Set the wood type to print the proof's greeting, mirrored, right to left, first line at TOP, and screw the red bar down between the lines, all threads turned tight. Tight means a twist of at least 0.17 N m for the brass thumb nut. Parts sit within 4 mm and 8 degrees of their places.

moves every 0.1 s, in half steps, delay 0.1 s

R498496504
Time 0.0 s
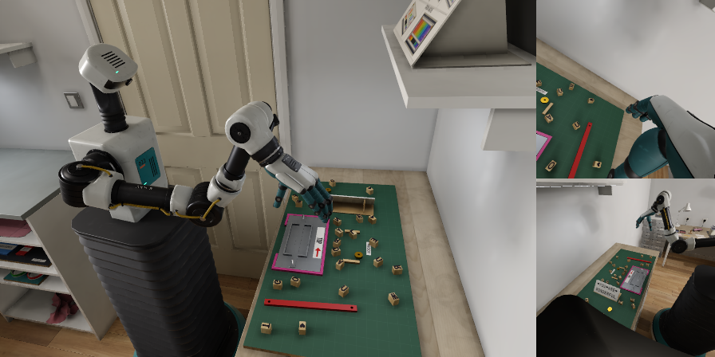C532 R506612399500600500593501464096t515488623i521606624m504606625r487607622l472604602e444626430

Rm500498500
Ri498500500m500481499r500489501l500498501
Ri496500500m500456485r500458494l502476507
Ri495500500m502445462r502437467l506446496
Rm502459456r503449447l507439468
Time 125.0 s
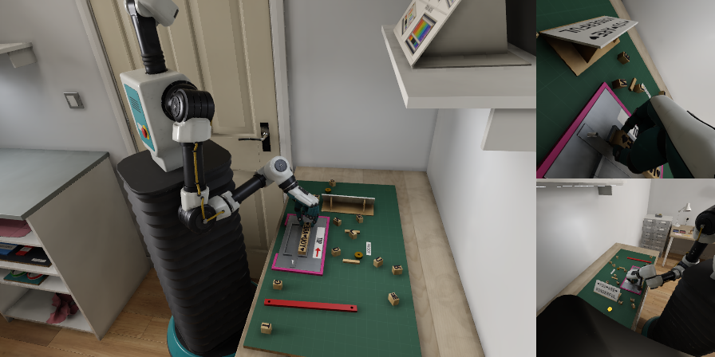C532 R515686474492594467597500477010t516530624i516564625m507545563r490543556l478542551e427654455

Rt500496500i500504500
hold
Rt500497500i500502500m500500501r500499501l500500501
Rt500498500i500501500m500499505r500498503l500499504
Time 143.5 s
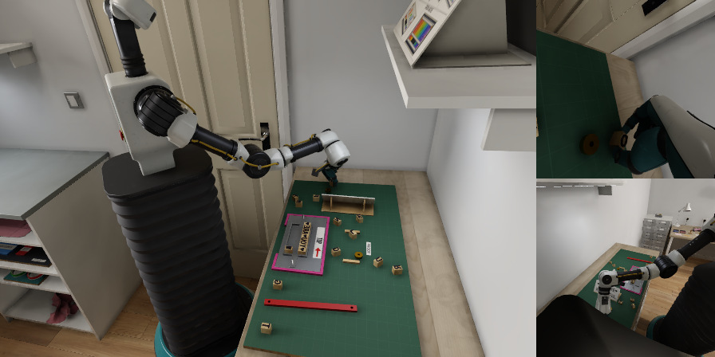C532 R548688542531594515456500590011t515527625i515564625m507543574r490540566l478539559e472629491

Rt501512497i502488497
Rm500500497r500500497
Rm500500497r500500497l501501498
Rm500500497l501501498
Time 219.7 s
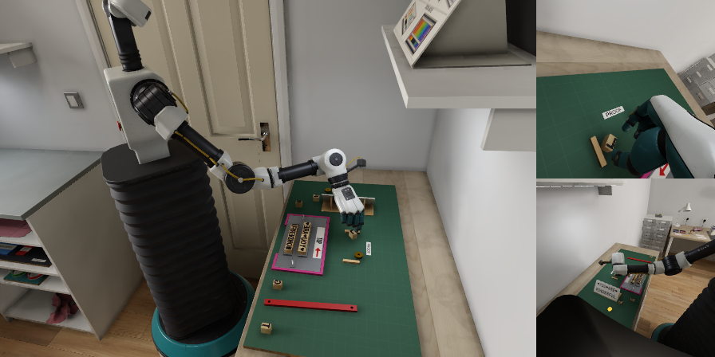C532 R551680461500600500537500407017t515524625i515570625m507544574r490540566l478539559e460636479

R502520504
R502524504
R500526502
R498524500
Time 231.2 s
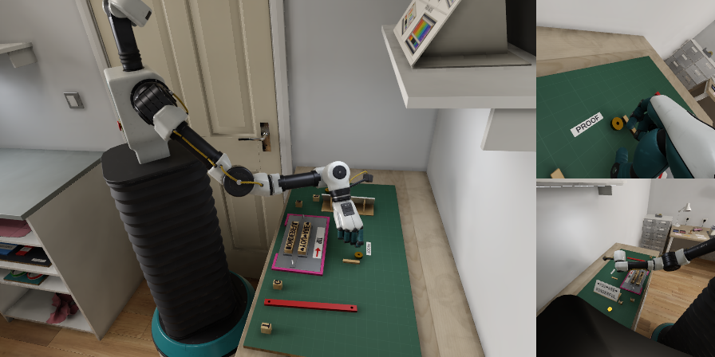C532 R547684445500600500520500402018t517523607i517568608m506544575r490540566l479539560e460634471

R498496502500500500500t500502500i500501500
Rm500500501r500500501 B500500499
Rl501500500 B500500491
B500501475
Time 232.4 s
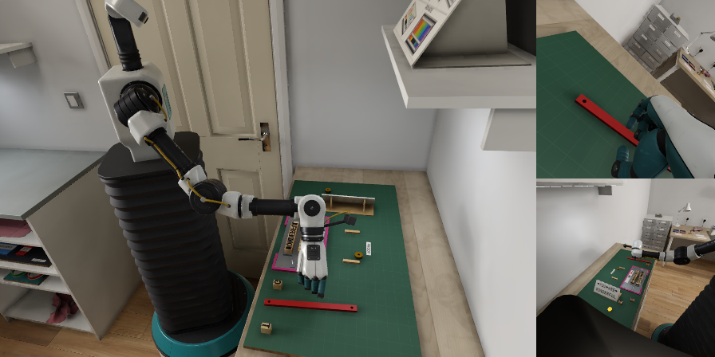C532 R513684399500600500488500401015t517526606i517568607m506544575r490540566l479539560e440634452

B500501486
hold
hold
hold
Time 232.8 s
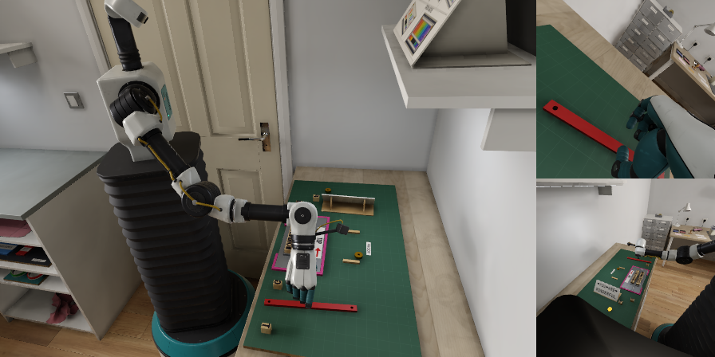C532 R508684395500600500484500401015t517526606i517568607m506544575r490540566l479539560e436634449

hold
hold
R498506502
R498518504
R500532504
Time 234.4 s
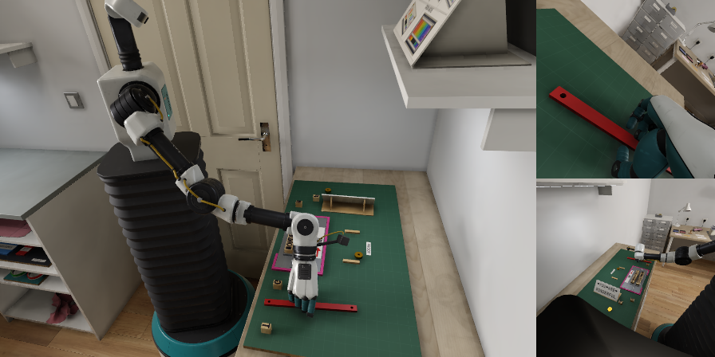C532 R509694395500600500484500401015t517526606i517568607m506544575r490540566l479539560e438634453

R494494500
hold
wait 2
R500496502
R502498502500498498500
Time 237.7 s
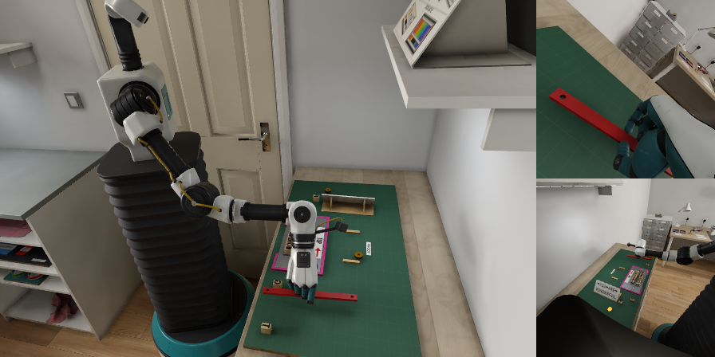C532 R509683397501600500490500400005t518532607i518560608m506545563r490541557l478541551e434636449

R494490625500418502500
R493496641500408500500
R493498647500402500500
R493498647500402500500
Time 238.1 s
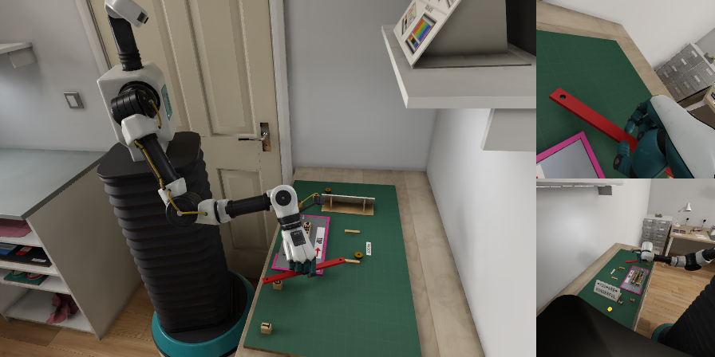C532 R508681418500600500538500407006t518532607i518560608m506545563r490543556l478541551e418645452

R493498645502402500500
R494496637502408500500
R496498625502416500500
R498498592502438500500
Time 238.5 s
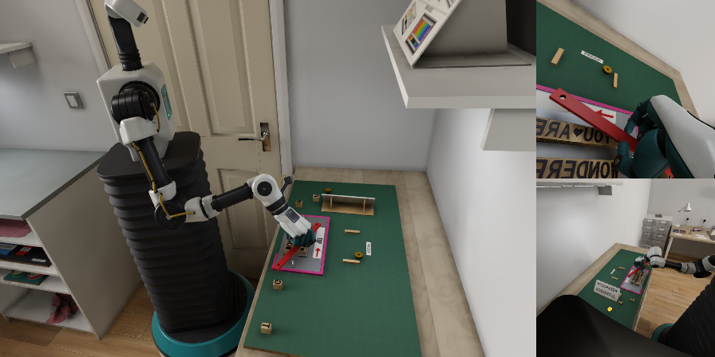C532 R506681445500600500586500448006t518532607i518560608m506545563r490543556l478541551e407652460

R500498560502460500500
R502498530502480500500
R501498514
hold
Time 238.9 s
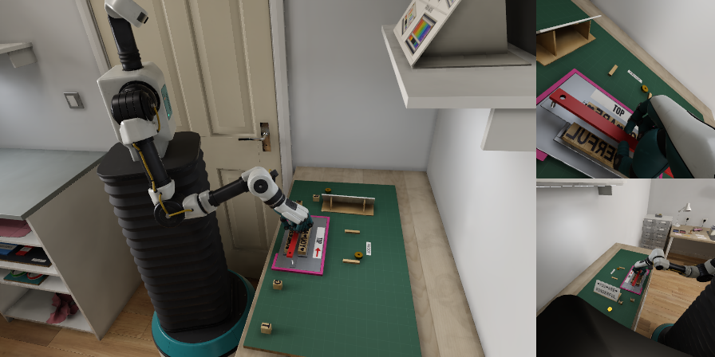C532 R505681458500600500597500478006t518532607i518560608m506545563r490543556l478541551e404654465

hold
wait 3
R502498502
hold
hold
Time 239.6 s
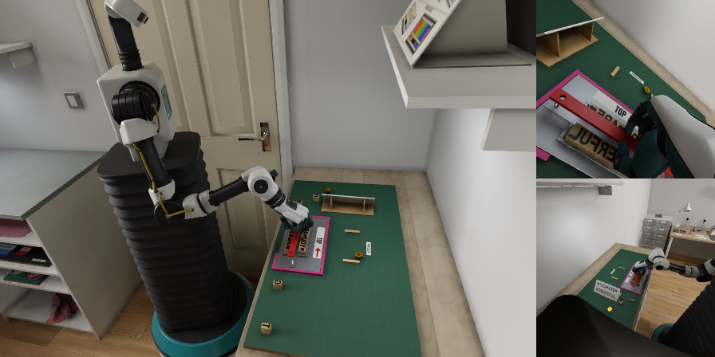C532 R506681459500600501598500478006t518532607i518560608m506545563r490543556l478541551e405654465

hold
R498508500504498498500
R498516500508498496500
R498520500
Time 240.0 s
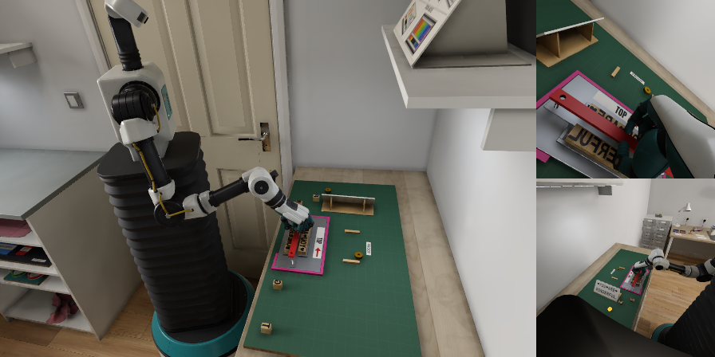C532 R506682459500600502598500479006t518532607i518560608m506545563r490543556l478541551e405654465

R500512500
R500508502
hold
R500500502
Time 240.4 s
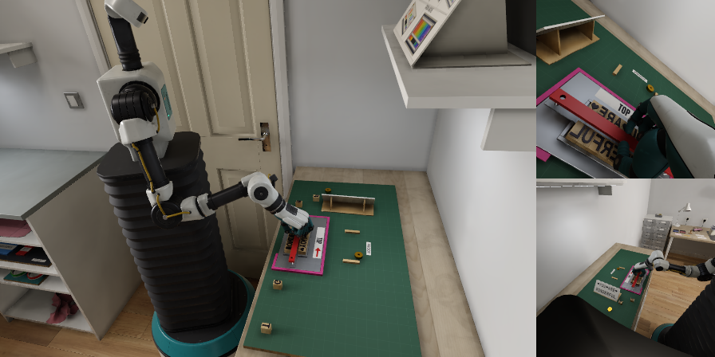C532 R506685459502600504598499479006t518532607i518560608m506545563r490543556l478541551e403653463

hold
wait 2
R498498502502500502500
R496498502
R498500502
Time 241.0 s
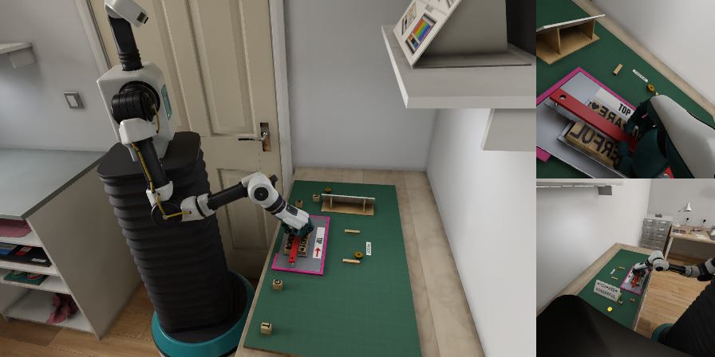C532 R506686459501600505598500479006t518532607i518560608m506545563r490543556l478541551e403653463

R498502502
hold
R498500502
hold
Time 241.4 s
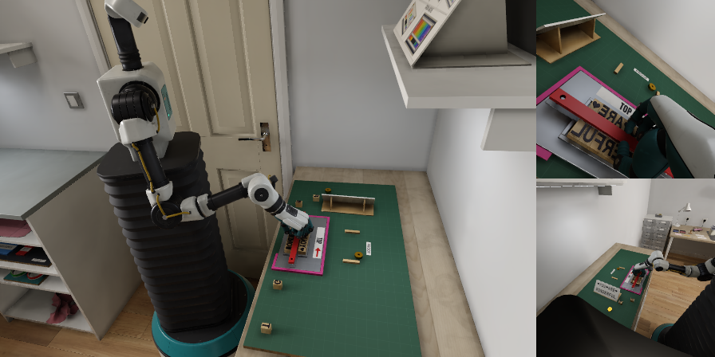C532 R506686459501600505598500479006t518532607i518560608m506545563r490543556l478541551e403653463

hold
Rt500507496i502492496
Rt500502499i501497499
Rt500499500i500501500
Rt500496502i499503500
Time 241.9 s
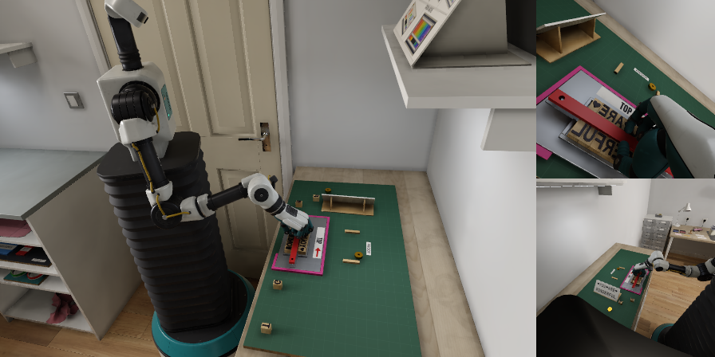C532 R506687459501600505598500479005t518532607i519560608m506545563r490543556l478541551e403653463

Rt500494501i499505499
Rt500493500i499508500m500499505r500498503l500500503
Rt499496499i499506500m500499506r500497504l500499503
Rt499499499m500500506r500498507l501498506
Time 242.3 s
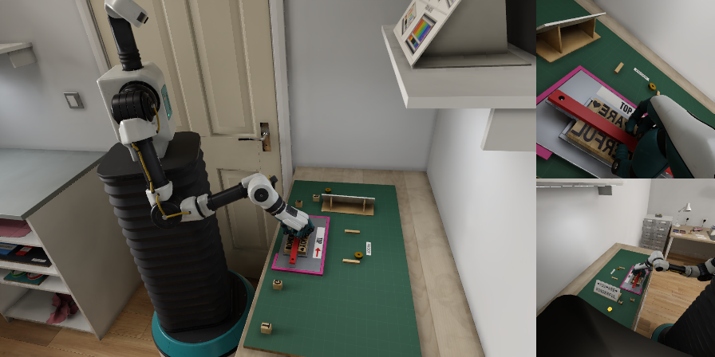C532 R506687459501600505598500479014t518526608i518565608m506545564r490543557l478541552e403653463

Rm500500506r500500504
Rm500500505r500500503l500500503
Rr500500502l500500502
Rm500500502r500500502l500500502
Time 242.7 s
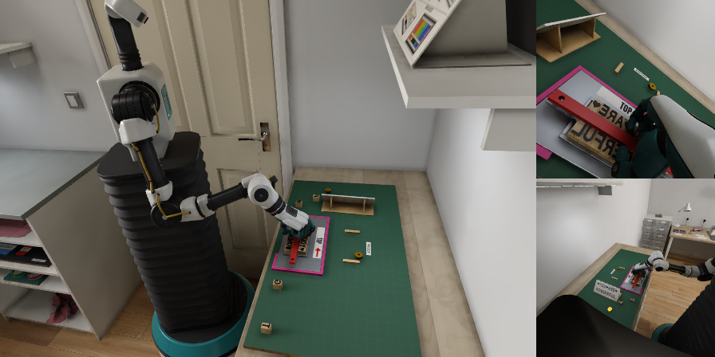C532 R506687459501600505598500479016t517525607i517569608m506544572r490541563l479539557e403653463

R500496502r500500502
R500488502r500500502
R500478500
R500466498
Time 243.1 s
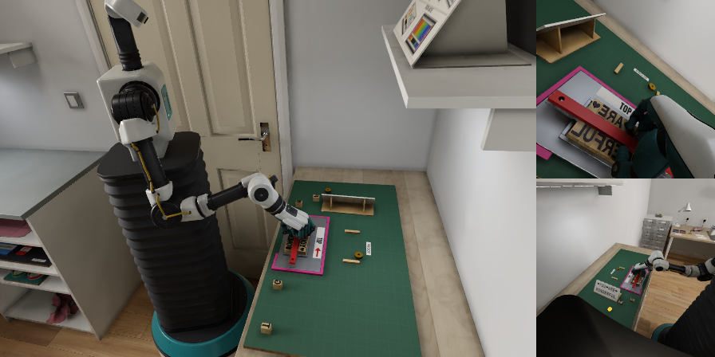C532 R506686459501600505598500479016t517525607i517569608m506544574r490541566l478539559e403653463

R497460490
R492460472
R487464455
R485472451
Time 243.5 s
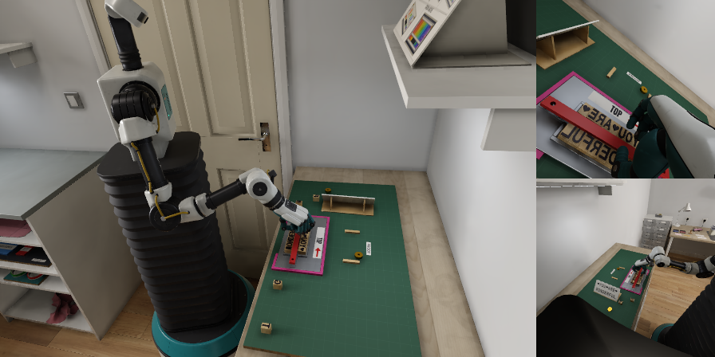C532 R505679455501600505598500479016t517525607i517569608m506544574r490541566l479539559e403652458

R487476459
R493484476
hold
hold
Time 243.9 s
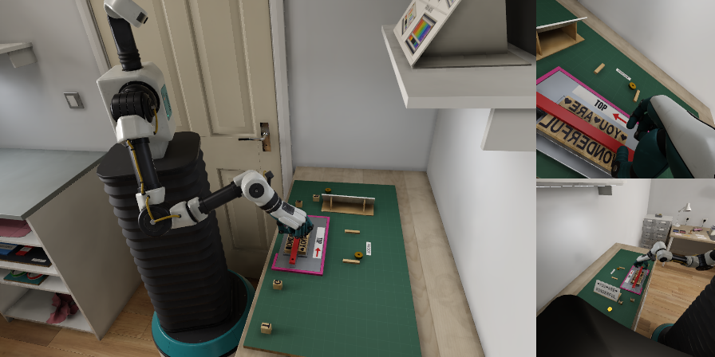C532 R503675448501600505598500479016t517525607i517569608m506544574r490541566l479539559e401647446

hold
hold
hold
R470504504498510498500
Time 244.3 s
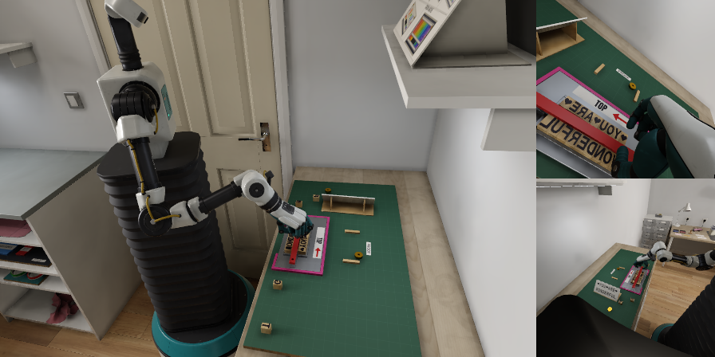C532 R503675448501600505598500479016t517525607i517569608m506544574r490541566l479539559e401647445

R436510510498524500500
R397518516496538500500
R379518519494546502500
R385520517494544502500
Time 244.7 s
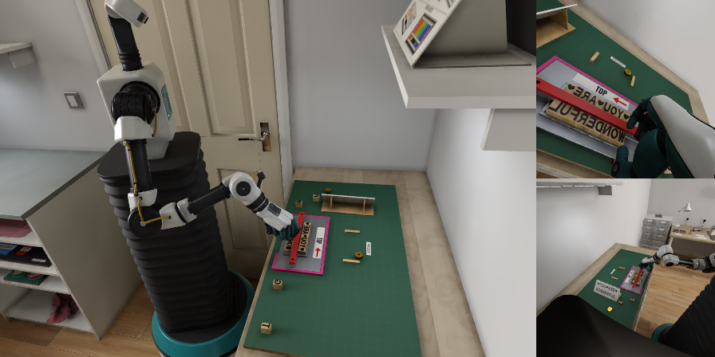C532 R490678449502600503593500462016t517525607i517569608m506544574r490541566l479539559e391649448

R411514514494534502500
R448508507496520502500
hold
hold
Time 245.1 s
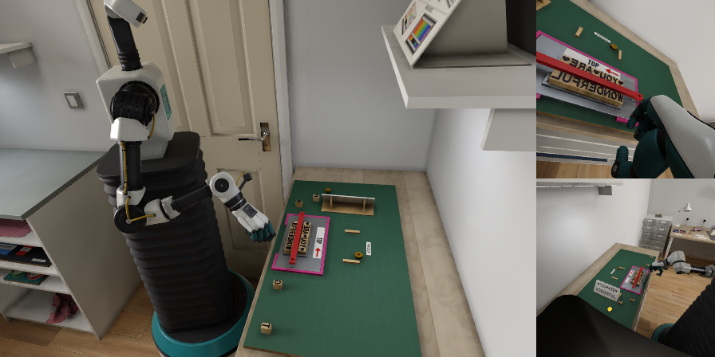C532 R474681451501600500583499444016t517525607i517569608m506544574r490541566l479539559e376652458

hold
hold
R500498504
B500500501
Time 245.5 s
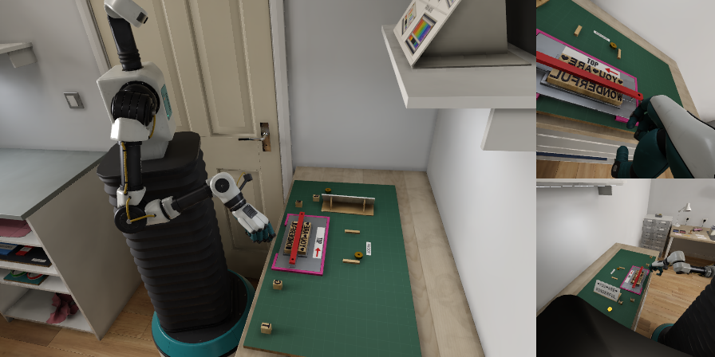C532 R474681451501600500583499444016t517525607i517569608m506544574r490541566l479539559e375652458

B503498509
B507496525
B511493543
B515491557
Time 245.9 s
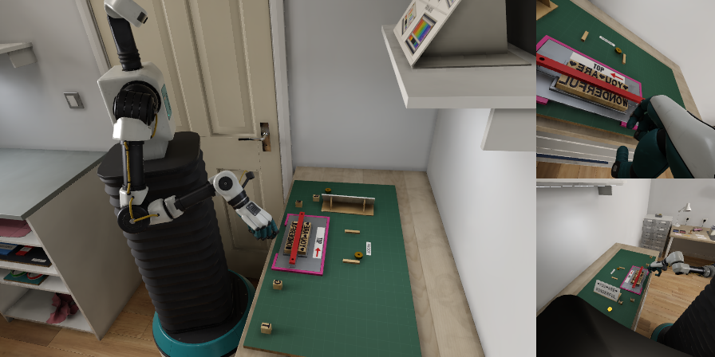C532 R479681455501600500586499448016t517525607i517569608m506544574r490541566l479539559e379652458

B518489565
B520489569
B518489566
B516491558
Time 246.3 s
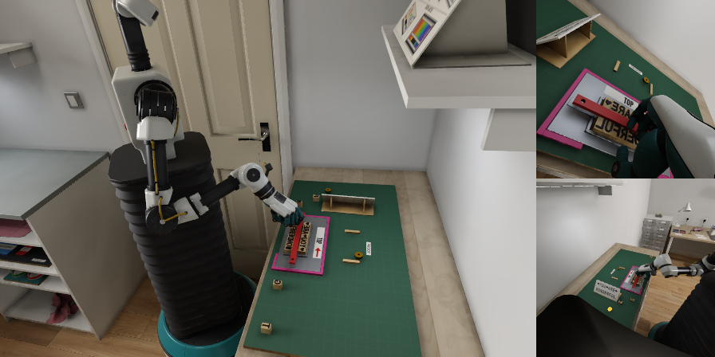C532 R500681470501600500594499465016t517525607i517569608m506544574r490541566l479539559e399652455

B512493544
B508496529
hold
hold
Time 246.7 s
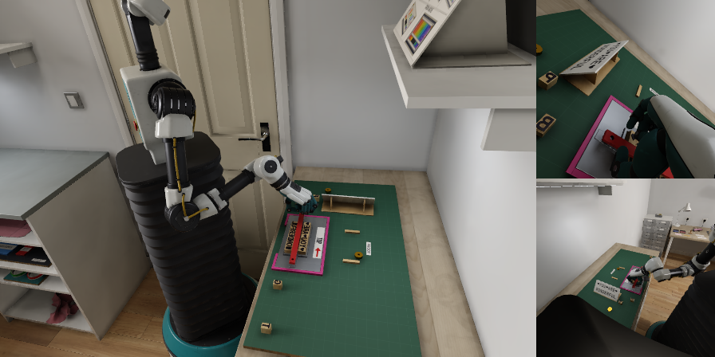C532 R511681483500600500597500476016t517525607i517569608m506544574r490541566l479539559e415652456

hold
hold
hold
hold
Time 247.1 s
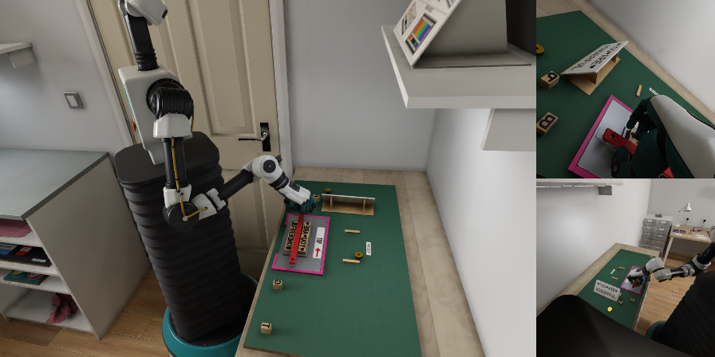C532 R510681482501600500597499476016t517525607i517569608m506544574r490541566l479539559e415652456

hold
hold
hold
R500504504
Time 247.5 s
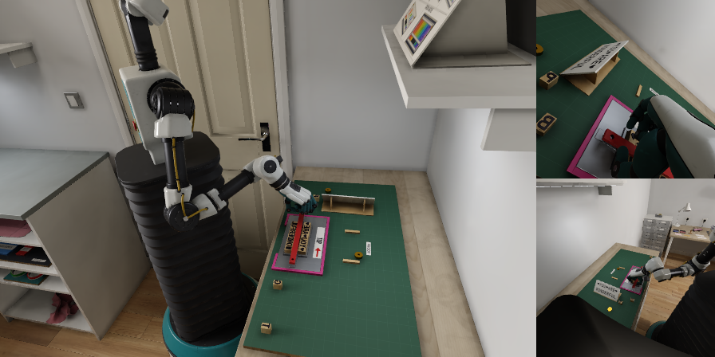C532 R510681482501600500597499476016t517525607i517569608m506544574r490541566l479539559e415652455

R502510508
R502516508500500502500
R503516510
R502520506
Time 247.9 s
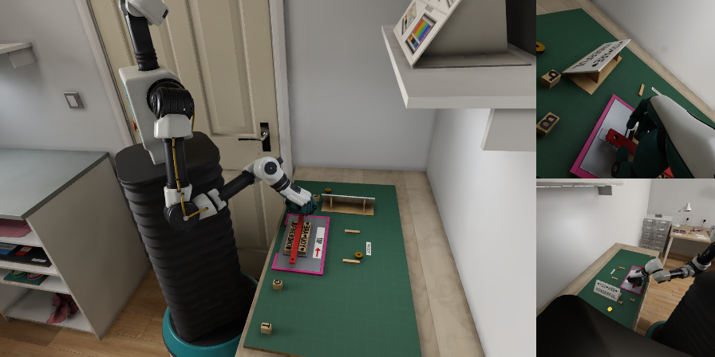C532 R511683483500600500597500476016t517525607i517569608m506544574r490541566l479539559e414652457

R500522504
R500518502
hold
hold
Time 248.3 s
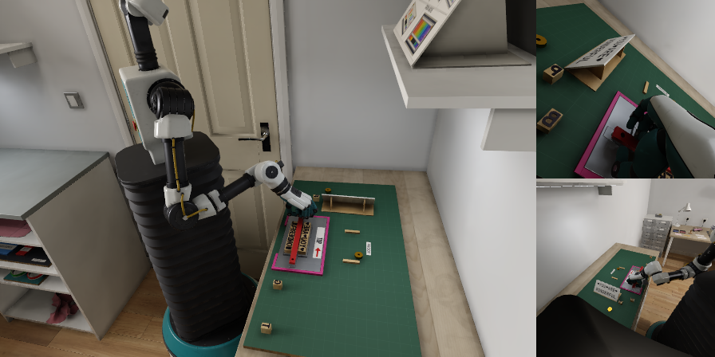C532 R511687483500600500597500476016t517525607i517569608m506544574r490541566l479539559e414653459

hold
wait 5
R502498502t501511500i502489500
R504498502t500502499i500497499r500500499
Rt500503500i500496500r500499500
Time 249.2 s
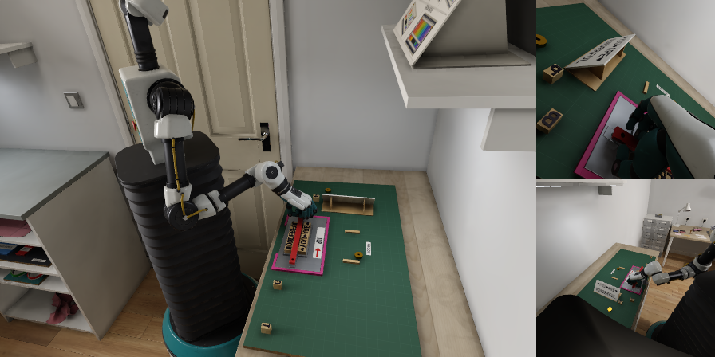C532 R511687483500600500597500476009t517530607i518564608m506544574r490541566l479539559e414653459

R504498502t500502500i500499499
R504498502t500500499i501495499m500500499r500500499l500500499
Rt500501500i500495500m500500501r500501500l501500500
Rt500499500i499500500
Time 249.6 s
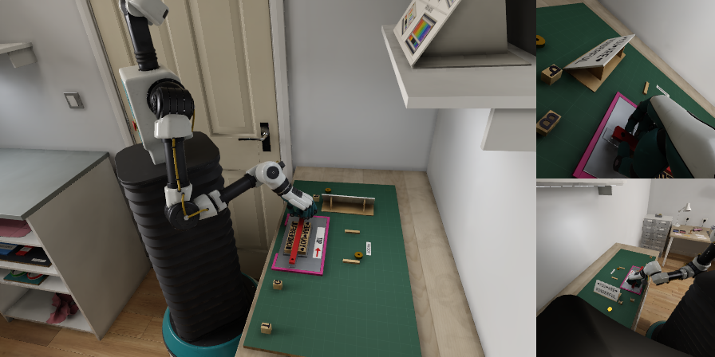C532 R512687483500600500597500476007t517531606i518561607m506544574r490540565l478539559e414653459

Rt501503499i500500499m500500499r500500499l500500499
Ri500499499m500500497r500500497l500500497
Rt501504499i501497499
Rm500500497r500500497l500500498
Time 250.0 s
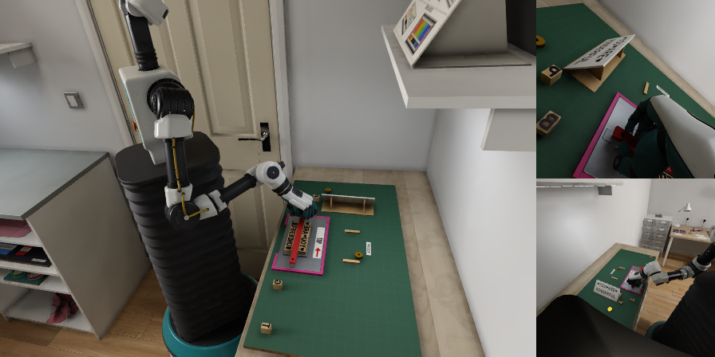C532 R512687483500600500597500476006t518532606i518561607m506544572r490540564l479539557e415653459

Rt500503499m500500497r500500497l500501498
Ri500497499m500500497
Rm500500497r500501498l500501498
Rm500500497
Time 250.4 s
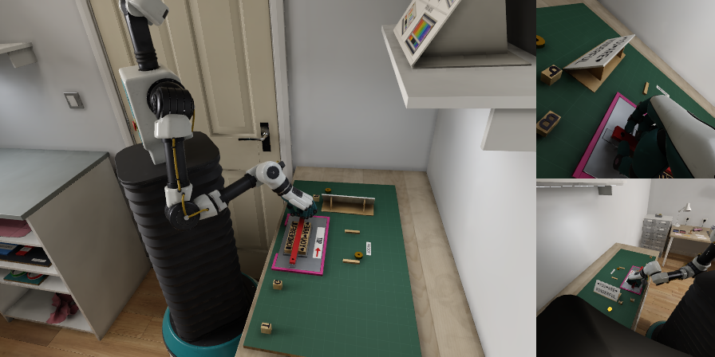C532 R512687483500600500597500476005t518532606i518561608m506544569r490540560l478540555e415653459

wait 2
Rt500501499i500498499
Rt500499500i500499500m500500501
Rt500498500i500502500
Rt500495501i500505500
Rt499493501i499508500m500500502r500500502l500500501
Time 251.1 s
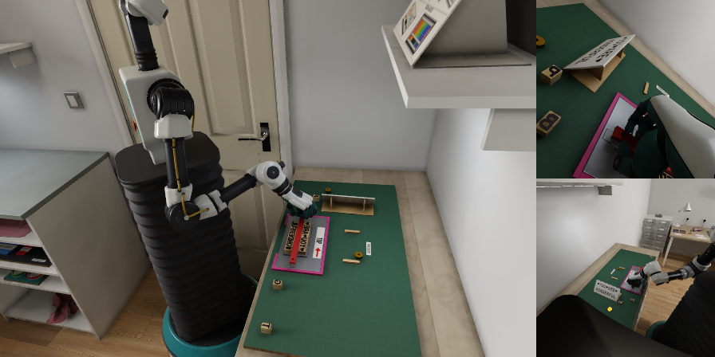C532 R512687483500600500597500476006t518531606i518562608m506544567r490541560l478541554e415653459

Rt499495500i499506500m500500504l500500502
Rm500500505
Rm500500505r500500502l500500502
hold
